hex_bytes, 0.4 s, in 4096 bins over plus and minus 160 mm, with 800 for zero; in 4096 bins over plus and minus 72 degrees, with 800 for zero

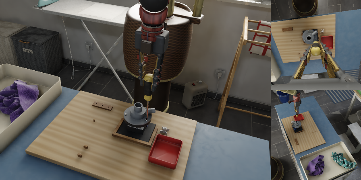R 65 475 706, 2 100 3, 91 -1 -41, 31. Camera 759, 2 59 81, 100 -4 0

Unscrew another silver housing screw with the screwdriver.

83284B7FF82A7FA245FFC
